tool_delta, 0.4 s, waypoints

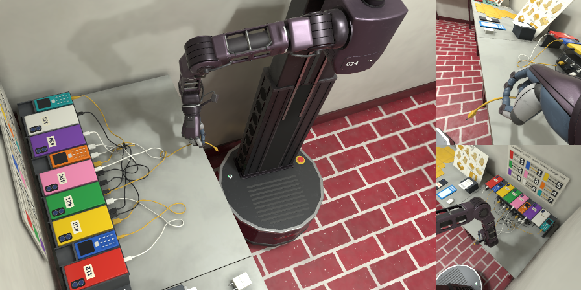R 118 1370 857, 41 91 -11, -25 0 -97, 0, tips 16 32 91, 19 42 92, 6 38 54, -8 35 48, -18 35 44. Base. Camera 1450, 11 84 53, 99 -12 0

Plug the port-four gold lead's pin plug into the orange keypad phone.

R497523488485500531500t500505497i498495497m500500500r499501499l500500499 B500500500
